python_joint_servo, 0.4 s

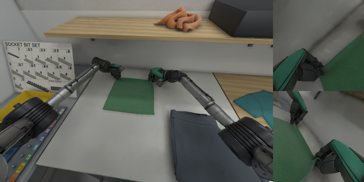R joints 59 10 -47 50 71 -30 -35, 712 1 826, 31 29 -91, 67 61 42, 0, tips 16 43 123, 23 54 126, 5 53 125, -12 48 122, -28 50 109. L joints 60 29 -46 60 41 -48 14, 716 230 826, 13 -1 -99, -98 14 -13, 0, tips 17 -41 125, 24 -55 127, 3 -49 125, -12 -48 122, -28 -50 109. Torso joints 241. Base. Head 8 38. Camera 141 12 1295, 70 11 -71, 14 -99 -2
right.servo_j([1.037, 0.181, -0.817, 0.864, 1.247, -0.530, -0.613])
right.gripper.move(0.000)
right.move_thumb(0.016, 0.043, 0.123)
right.move_index(0.023, 0.054, 0.126)
right.move_middle(0.005, 0.053, 0.125)
right.move_ring(-0.012, 0.048, 0.122)
right.move_little(-0.028, 0.050, 0.109)
left.servo_j([1.048, 0.498, -0.805, 1.051, 0.711, -0.845, 0.241])
left.gripper.move(0.000)
left.move_thumb(0.017, -0.041, 0.125)
left.move_index(0.024, -0.055, 0.127)
left.move_middle(0.003, -0.049, 0.125)
left.move_ring(-0.012, -0.048, 0.122)
left.move_little(-0.028, -0.050, 0.109)
torso.move(0.241)
base.move(0.000, 0.000, 0.000)
head.move(0.140, 0.663)

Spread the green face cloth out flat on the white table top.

right.servo_j([1.034, 0.206, -0.808, 0.886, 1.255, -0.547, -0.617])
right.gripper.move(0.013)
right.move_thumb(0.015, 0.029, 0.125)
right.move_index(0.021, 0.063, 0.125)
right.move_middle(0.004, 0.063, 0.125)
right.move_ring(-0.012, 0.062, 0.122)
right.move_little(-0.027, 0.063, 0.109)
left.servo_j([1.075, 0.476, -0.803, 1.002, 0.724, -0.840, 0.212])
left.gripper.move(0.003)
left.move_thumb(0.014, -0.036, 0.124)
left.move_index(0.020, -0.059, 0.125)
left.move_middle(0.005, -0.059, 0.125)
left.move_ring(-0.013, -0.058, 0.122)
left.move_little(-0.028, -0.059, 0.109)
base.move(0.000, 0.000, -0.001)
